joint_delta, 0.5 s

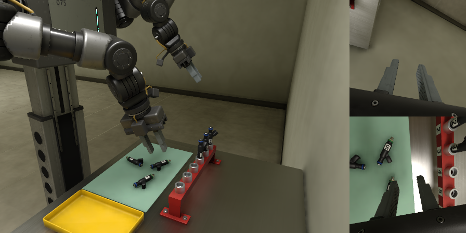R joints 83 27 -101 98 -55 -13 -133, 556 -99 108, 20 32 -93, 91 29 30, 31. L joints 122 5 -136 133 -71 -20 -126, 496 235 247, 52 33 -79, -43 90 9, 31. Torso joints 843. Camera 933 -579 438, -52 78 -36, 83 56 2

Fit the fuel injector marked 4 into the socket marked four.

R413609554505601587541500
